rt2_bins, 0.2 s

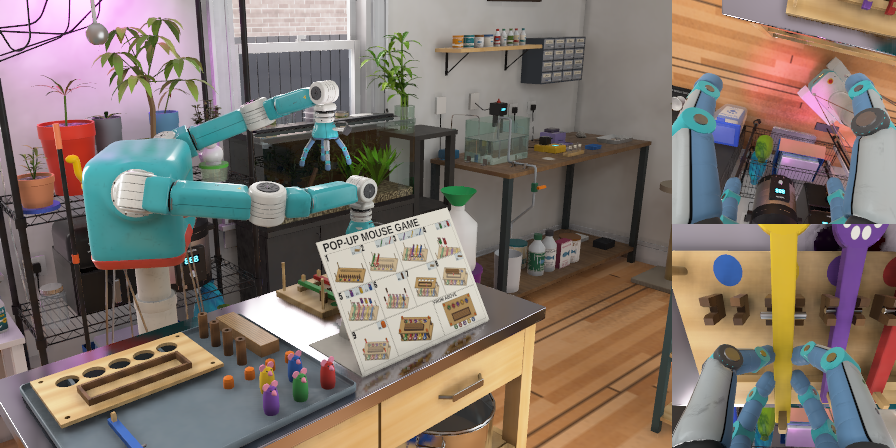R 611 -168 988, 0 0 -100, -98 18 0, 20, tips 0 -18 123, 16 0 122, 0 15 123, -18 0 122. L 542 95 1226, 0 0 -100, 0 -100 0, 126, tips 0 73 123, 73 0 123, 0 -73 123, -73 0 123. Base. Camera 351 -1855 1625, 11 95 -29, 99 -12 -2

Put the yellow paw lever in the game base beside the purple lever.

0 128 128 127 128 128 128 245 128 128 128 128 128 128 128 128 128 128 128 128 128 128 128 128 128 128 0 128 128 128 128 128 128 128 128 128 128 128 128 128 128 128
